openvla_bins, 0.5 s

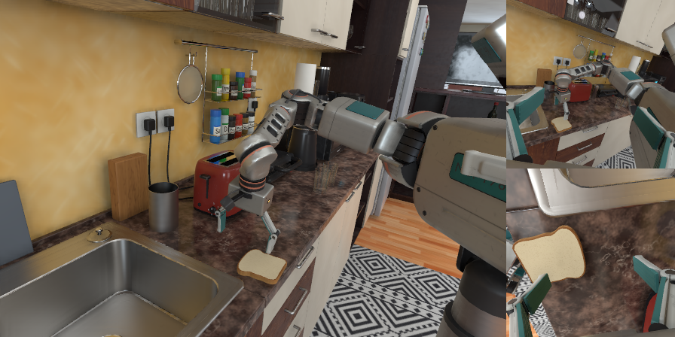R -23 191 841, -11 86 51, -89 -31 33, 135. L 301 -17 369, -41 -26 87, 91 -12 40, 144. Camera 518, 7 -94 -33

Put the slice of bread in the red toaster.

153 132 109 105 126 122 239 128 128 128 128 128 128 255
